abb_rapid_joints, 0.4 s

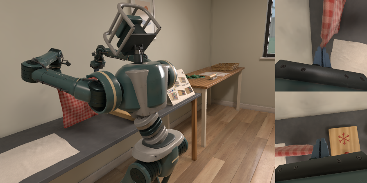R joints 106 27 -83 76 -102 88 41, 620 -138 1145, 49 0 -87, 11 -99 6, 2. L joints 113 33 -96 79 -91 83 124, 607 183 1139, 44 0 -90, -88 20 -43, 2. Torso joints 382. Base. Camera -569 630 1336, 68 -69 -25, -73 -68 -8
T_ROB_R: MoveAbsJ [105.6,26.7,-83.0,75.8,-102.1,87.6,41.4], vmax, fine, tool0;
T_ROB_R: g_MoveTo 2.1;
T_ROB_L: MoveAbsJ [113.5,33.3,-95.6,78.7,-90.6,82.6,123.9], vmax, fine, tool0;
T_ROB_L: g_MoveTo 1.8;
Set_torso [381.6];
Set_base [0.0,0.0,0.0];

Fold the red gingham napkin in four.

T_ROB_R: MoveAbsJ [101.4,31.7,-84.3,87.8,-101.1,88.3,45.8], vmax, fine, tool0;
T_ROB_R: g_MoveTo 5.2;
T_ROB_L: MoveAbsJ [111.4,38.8,-98.9,91.2,-90.6,80.5,128.6], vmax, fine, tool0;
T_ROB_L: g_MoveTo 0.0;
